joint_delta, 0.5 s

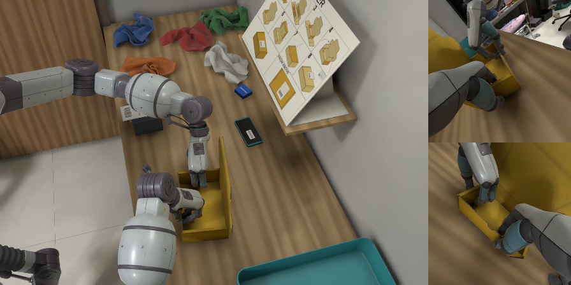R joints 73 34 -60 118 37 -96 60, 622 -37 44, -21 -2 -98, 97 8 -22, 0, tips 25 47 153, 29 66 153, 6 61 152. L joints 81 40 -61 90 95 -73 -60, 707 112 22, 1 -1 -100, 13 99 -1, 6, tips 21 -51 152, 30 -76 153, 6 -78 153. Torso joints 443. Base. Camera 549 -699 1239, 16 61 -78, 96 -26 0

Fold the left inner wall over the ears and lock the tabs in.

R523431476446492504478500t501533485i500483493m500494497 L489555512499522511481494t501494498i500504499m500501499 T499 B500500500
